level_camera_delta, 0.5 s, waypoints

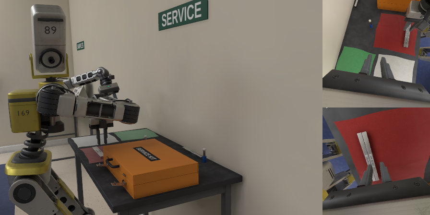R -304 389 1435, 0 100 0, 90 0 43, 22. L -275 239 1685, 35 85 -39, -89 17 -43, 26. Base. Camera 450, 0 16 99, 100 3 0

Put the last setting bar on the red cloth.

R673443516502500495500 L500500500
